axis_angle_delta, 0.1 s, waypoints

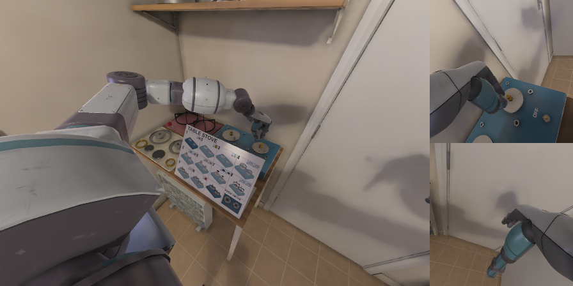R 673 -287 247, 0 0 -100, 100 0 0, 119, tips 21 -14 152, 30 130 154, 6 130 155. L 707 324 185, 4 -2 -100, -88 47 -5, 0, tips 22 -44 153, 25 -71 155, 9 -56 78. Base. Head 45 42. Camera 97 59 688, 53 53 -67, 71 -71 0

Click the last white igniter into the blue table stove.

right position: 0.0 -0.1 -0.1
left position: 1.4 -4.2 -2.0; rotation: 0.04 -0.10 0.99 0.5; thumb: 0.2 -1.0 -0.3; index: 0.1 1.0 -0.3; middle: 0.0 0.1 0.1
base: 0.0 0.0 0.0
head: -0.5 -0.2
